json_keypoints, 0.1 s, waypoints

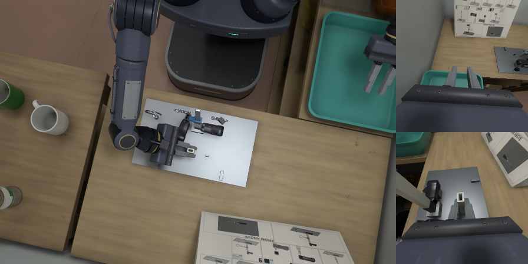R 591 7 55, 0 79 -61, 100 0 0, 11. L 353 431 236, 77 0 -64, -1 -100 -1, 24. Base. Camera 658 45 1104, -12 -3 -99, -21 98 0
{"right": {"points": [590.8, -87.8, 128.4, 575.3, 7.0, 54.9, 606.6, 7.0, 54.9]}, "left": {"points": [260.9, 431.3, 313.6, 352.8, 409.0, 236.4, 353.0, 453.3, 236.6]}, "base": [0.0, 0.0, 0.000]}

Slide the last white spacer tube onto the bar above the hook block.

{"right": {"points": [586.0, -88.5, 206.5, 576.4, 5.8, 132.2, 596.7, 5.8, 132.3]}, "left": {"points": [260.8, 432.5, 313.3, 352.6, 409.4, 236.3, 353.2, 453.7, 236.4]}, "base": [-0.1, 0.4, 0.000]}
